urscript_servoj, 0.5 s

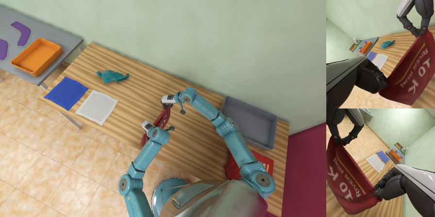R joints 69 21 -47 68 62 -74 -10, 612 -129 363, 0 0 -100, 74 67 0, 0, tips 15 36 126, 22 50 126, 4 51 125. L joints 59 5 -50 95 14 -110 63, 519 41 361, 0 0 -100, -97 -25 0, 0, tips 15 -36 124, 21 -51 126, 5 -52 126. Torso joints 470. Base. Camera 243 175 1296, 35 -27 -90, -47 -88 8
servoj([1.2022, 0.3744, -0.8184, 1.1865, 1.0812, -1.2890, -0.1792]) # right
rq_move(255) # right
set_thumb([0.015, 0.036, 0.126]) # right
set_index([0.022, 0.050, 0.126]) # right
set_middle([0.004, 0.051, 0.125]) # right
servoj([1.0269, 0.0874, -0.8787, 1.6516, 0.2461, -1.9250, 1.0930]) # left
rq_move(254) # left
set_thumb([0.015, -0.036, 0.124]) # left
set_index([0.021, -0.051, 0.126]) # left
set_middle([0.005, -0.052, 0.126]) # left
set_torso([0.470])
set_base([0.000, 0.000, 0.0000])

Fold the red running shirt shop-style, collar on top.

servoj([1.1456, 0.4393, -0.8393, 1.4985, 0.9124, -1.3793, 0.2375]) # right
set_thumb([0.018, 0.070, 0.110]) # right
set_index([0.018, 0.028, 0.115]) # right
set_middle([0.005, 0.041, 0.120]) # right
servoj([1.0829, 0.2584, -0.8983, 1.7463, 0.4736, -1.8068, 0.9774]) # left
rq_move(255) # left
set_thumb([0.018, -0.064, 0.112]) # left
set_index([0.019, -0.032, 0.117]) # left
set_middle([0.005, -0.041, 0.120]) # left
